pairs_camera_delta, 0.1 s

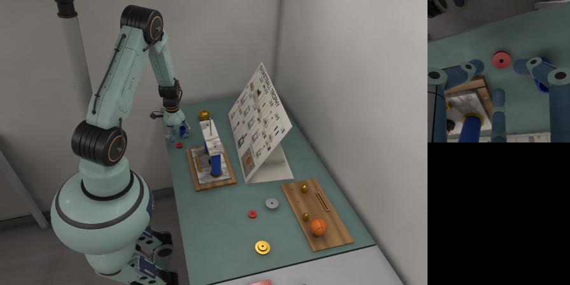R -167 -29 1465, 4 75 67, 52 -58 62, 43, tips 0 -29 146, 25 15 146, -25 15 146. Base. Camera 1010, -4 -75 -66

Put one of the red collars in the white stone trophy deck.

position x=+4 y=+19 z=+21 grip=+1 thumb thumb_x=+0 thumb_y=+0 thumb_z=+0 index index_x=+0 index_y=+0 index_z=+0 middle middle_x=+0 middle_y=+0 middle_z=+0 | base forward=+0 left=+0 turn_left=+0.0
